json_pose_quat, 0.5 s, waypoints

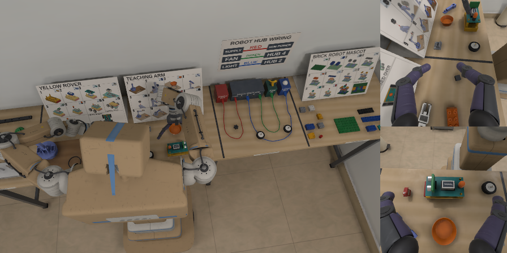R 313 -183 101, -64 -3 -77, -5 100 0, 126, tips 0 -100 129, 0 102 129. L 363 141 126, 16 -73 -66, -98 -20 -1, 54, tips 0 35 146, 0 -35 147. Base. Camera -248 -202 1437, 42 -4 -91, -7 -100 1
{"right": {"position": [0.313, -0.183, 0.101], "rotation": [0.342, 0.024, -0.939, 0.009], "gripper": 0.126, "thumb": [0.000, -0.100, 0.129], "index": [0.000, 0.102, 0.129]}, "left": {"position": [0.363, 0.141, 0.126], "rotation": [0.256, 0.704, -0.577, 0.324], "gripper": 0.054, "thumb": [0.000, 0.035, 0.146], "index": [0.000, -0.035, 0.147]}, "base": [0.000, 0.000, 0.000]}

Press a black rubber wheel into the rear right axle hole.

{"right": {"position": [0.307, -0.184, 0.075], "rotation": [0.341, 0.025, -0.940, 0.008], "thumb": [0.000, -0.087, 0.139], "index": [0.000, 0.086, 0.139]}, "left": {"rotation": [0.258, 0.703, -0.576, 0.326]}}
